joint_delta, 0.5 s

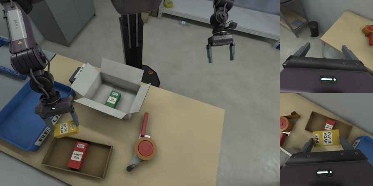R joints 87 72 -98 85 -48 -7 -79, 613 -452 209, 53 0 -85, 0 -100 0, 87. L joints 16 107 -59 132 11 -23 -89, 464 356 230, 82 -8 -57, -9 -100 1, 110. Torso joints 811. Base. Camera 868 -198 834, -46 13 -88, 26 97 1

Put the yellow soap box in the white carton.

R539555541663427545418490 L500501500501499500501500
